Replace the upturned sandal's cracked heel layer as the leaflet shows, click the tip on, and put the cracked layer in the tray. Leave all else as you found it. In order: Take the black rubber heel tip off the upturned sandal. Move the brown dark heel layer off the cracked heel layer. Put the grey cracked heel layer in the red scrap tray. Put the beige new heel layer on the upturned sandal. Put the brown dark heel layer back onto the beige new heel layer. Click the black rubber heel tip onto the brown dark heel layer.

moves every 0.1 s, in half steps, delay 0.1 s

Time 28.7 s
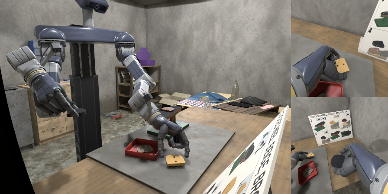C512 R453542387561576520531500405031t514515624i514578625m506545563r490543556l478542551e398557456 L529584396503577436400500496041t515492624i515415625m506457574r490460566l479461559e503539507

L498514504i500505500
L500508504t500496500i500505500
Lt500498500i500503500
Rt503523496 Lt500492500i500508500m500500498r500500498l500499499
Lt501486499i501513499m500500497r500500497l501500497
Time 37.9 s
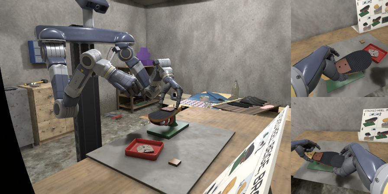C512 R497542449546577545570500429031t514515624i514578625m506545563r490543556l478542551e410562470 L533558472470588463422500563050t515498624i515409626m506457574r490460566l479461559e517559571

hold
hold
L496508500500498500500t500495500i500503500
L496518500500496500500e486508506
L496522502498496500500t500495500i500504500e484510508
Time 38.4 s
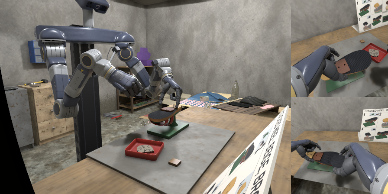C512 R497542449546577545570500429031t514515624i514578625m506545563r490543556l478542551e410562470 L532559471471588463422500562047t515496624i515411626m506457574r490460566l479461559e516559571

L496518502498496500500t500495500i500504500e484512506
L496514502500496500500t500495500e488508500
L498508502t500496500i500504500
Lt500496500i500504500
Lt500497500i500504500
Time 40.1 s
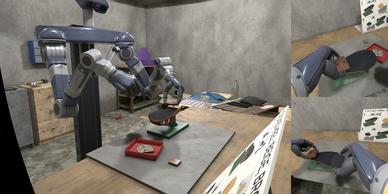C512 R497542449546577545570500429031t514515624i514578625m506545563r490543556l478542551e410563470 L537557478472588462420500560032t515485624i515419626m506457570r490460562l479461556e516559574

L524502530m500500497r500500497l500500498
L512500518500502500500
L502498506m500500497r500499497l500500498
hold
hold
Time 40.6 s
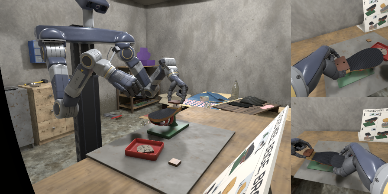C512 R497542449546577545570500429031t514515624i514578625m506545563r490543556l478542551e410562470 L542557483471588462421500561032t515485624i515419625m506457565r490460558l479460553e514559579

L496500502500500498500m500499498r499499499l500499499
L494502504502498498500
L496502502
L498502500m500499499r500499499l500499499
L498504500
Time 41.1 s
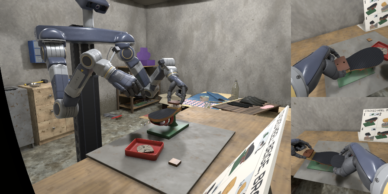C512 R497542449546577545570500429031t514515624i514578625m506545563r490543556l478542551e410562470 L542558483472589463421500561033t515485624i515419625m506456563r490458557l478459551e514559579

L498504502
L498504502
L498506502
hold
hold
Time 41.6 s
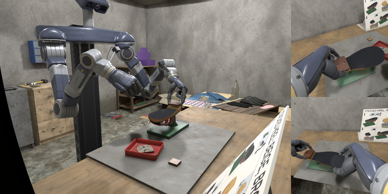C512 R497542449546577545570500429031t514515624i514578625m506545563r490543556l478542551e410562470 L542559484472589463421500561033t515485624i515419625m506455562r490458556l478458551e512560579

L496500500
hold
hold
L498502500
L498506500
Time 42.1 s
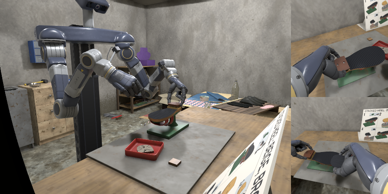C512 R497542449546577545570500429031t514515624i514578625m506545563r490543556l478542551e410562470 L542560483472589463421500561033t515485624i515419625m506455562r490458556l478458551e512560579

L498506500
L498504500
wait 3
Lt500492499i501508499
Lt500499500i500500501
Lt500502500i500499500
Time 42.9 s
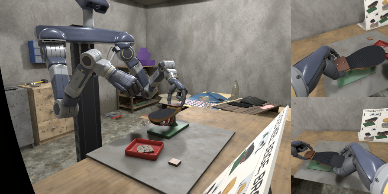C512 R497542449546577545570500429031t514515624i514578625m506545563r490543556l478542551e410562470 L542561483472589463421500561033t515485624i515419625m506455562r490458556l478458551e511561579

Lt500503500i500498500
Lt500504500i500497500
Lt500509500i500492500m500501503r500501502l500501501
L496498502t500510500m500501506r500503503l501503503
Lr500501506l501502505
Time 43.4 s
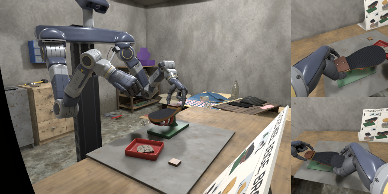C512 R497542449546577545570500429031t514515624i514578625m506545563r490543556l478542551e410562470 L542561483472589463421500561044t515493625i515411626m506455564r490459557l478459551e511561579

Lm500500506r500500504
Lm500500506r500500503l500500502
Lr500500502l500500503
Lr500500502
R508500504500498500500 Lm500500501r500500502l500500503
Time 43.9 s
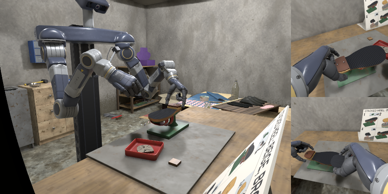C512 R497542449546577545570500429031t514515624i514578625m506545563r490543556l478542551e410562470 L542561483472589463421500561051t515498624i515409626m506456573r490460563l478461557e511561579

R526502508500496500500 Lr500500502
R548504514500492500500 Lr500500502
R568508520500490498500 L500496500
R578510524500488498500 L500486502
R578512530500490500500 L500470506l501500500
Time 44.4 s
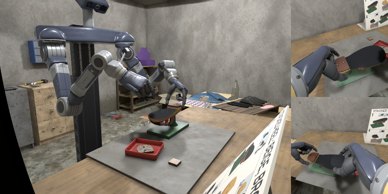C512 R512544453542576549576500435031t514515624i514578625m506545563r490543556l478542551e417559468 L542560483472589463421500561051t515498624i515409626m506456574r490460566l478461559e512560579

R574516534498492500500 L508464516
R570520538498494498500 L520466530
R564522540500496498500 L528472540
R556522542 L534478544e510484524
R544520538 L532484542e506486524
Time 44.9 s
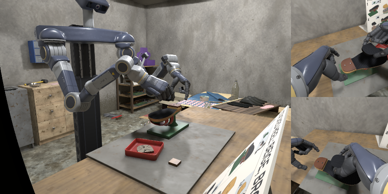C512 R529549463539577551579500439031t514515624i514578625m506545563r490543556l478542551e425555469 L547552490472589463420501561051t515498624i515409626m506456574r490460566l479461559e515557581

R532516528 L526486536e504490518
R518510518 L516490524
hold
L498498502
hold
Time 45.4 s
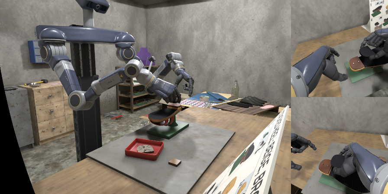C512 R536553468539577551579500439031t514515624i514578625m506545563r490543556l478542551e428554472 L553550497472588463421500561051t515498624i515409626m506456574r490460566l479461559e516555585

hold
R504504520
R512510540500498500500
R516514554
R516516556 L494498500
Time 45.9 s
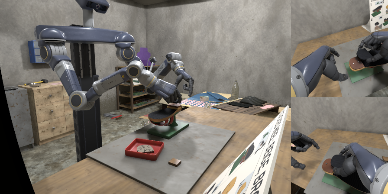C512 R538554474539576551580500439031t514515624i514578625m506545563r490543556l478542551e429554473 L553550497472589463421500561051t515498624i515409626m506456574r490460566l479461559e516555585

R512516546 L478500494496500504500
R508516530 L462502488492500506500
R502512514 L454502486490500508500
R498508504 L450502484490500508500
R498504500 L450502484490500508500
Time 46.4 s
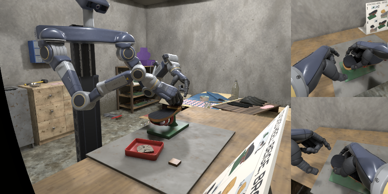C512 R541559482539577551580500439031t514515624i514578625m506545563r490543556l478542551e429555477 L545551494468585458420500561051t515498624i515409626m506456574r490460566l479461559e512559584

R498504500 L452502486490500506500e470520494
L456502488492500506500e472518494
L462502488494500506500e472516490
L478500492496500504500e484508494
L492500498
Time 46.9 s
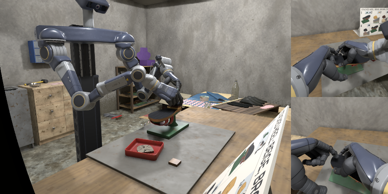C512 R541559482539576551580500439031t514515624i514578625m506545563r490543556l478542551e429556478 L533552490463579451420500560051t515498624i515409626m506456574r490460566l479461559e503564581

hold
hold
L498506500500502500500
L498516500
L498518502
L498516502
